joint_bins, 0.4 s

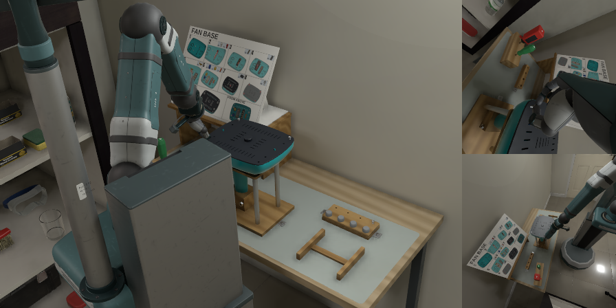R joints 53 28 121 -6 -45, 367 -423 291, -25 -38 -89, 94 -30 -14, 0, tips 18 34 107, 20 53 108, 7 45 63. Torso joints 716. Base. Camera -866 448 1194, 66 -52 -54, -65 -76 -7

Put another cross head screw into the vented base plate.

128 131 129 125 128 0 128 128 128 128 128 128 128 128 128 128 128 128 128
